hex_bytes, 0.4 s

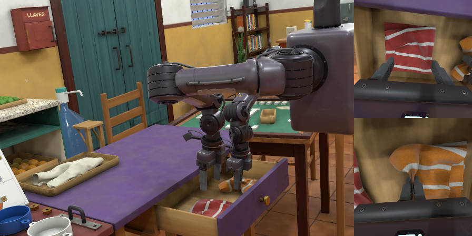R 157 637 1441, -11 99 8, 57 0 82, 5. L 52 544 1286, -11 99 8, 56 0 83, 80. Base. Camera 1341, -3 24 97, 99 11 0

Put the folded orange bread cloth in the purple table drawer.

8047D77FE800800800BAB80080080080080080045F800800800
